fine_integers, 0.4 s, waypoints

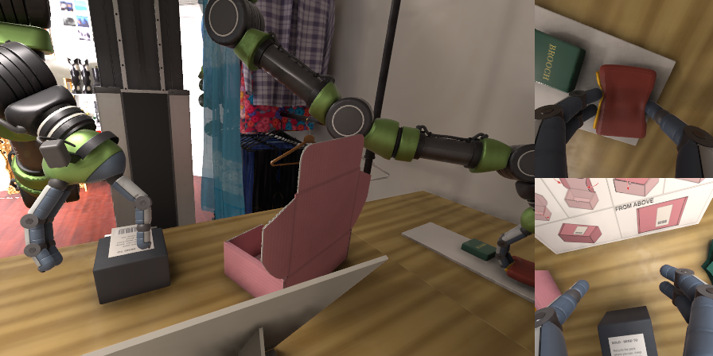R 441 -88 970, 38 3 -92, -9 -99 -7, 89, tips 0 -54 146, 12 53 147, -12 53 147. L 629 700 836, -4 11 -99, 94 33 0, 55, tips 0 34 146, 12 -35 147, -12 -41 146. Base. Camera 800 -24 1174, -85 42 -32, 43 90 4
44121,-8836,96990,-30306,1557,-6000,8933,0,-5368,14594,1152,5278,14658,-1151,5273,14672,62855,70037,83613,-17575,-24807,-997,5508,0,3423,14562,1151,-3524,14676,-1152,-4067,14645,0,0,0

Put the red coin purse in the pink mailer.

44068,-8883,96997,-30288,1562,-6006,8995,0,-5397,14591,1152,5315,14655,-1151,5311,14669,62491,69632,87556,-17560,-24814,-1018,5095,0,3268,14550,1152,-3257,14663,-1152,-3882,14635,-5,6,-2
